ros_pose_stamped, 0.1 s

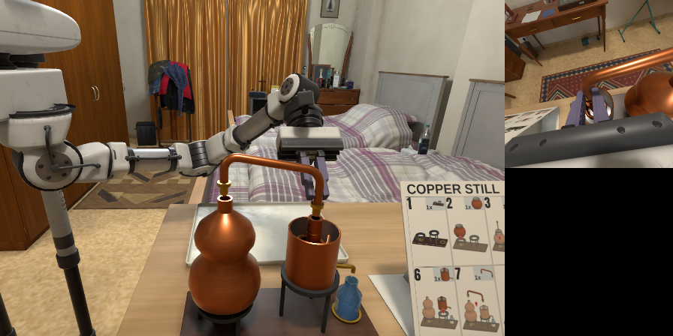R 769 -107 275, 9 -76 -64, -99 -12 0, 13. Base. Camera 667 -556 477, -1 94 -34, 100 3 3
pose: {position: {x: 0.7689, y: -0.1075, z: 0.2752}, orientation: {x: 0.677, y: -0.600, z: 0.319, w: 0.282}}
gripper: {position: 0.0128}
base: {forward: 0.0000, left: 0.0000, turn_left: 0.000}

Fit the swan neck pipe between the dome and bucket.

pose: {position: {x: 0.7691, y: -0.1068, z: 0.2689}, orientation: {x: 0.678, y: -0.600, z: 0.318, w: 0.283}}
gripper: {position: 0.0000}
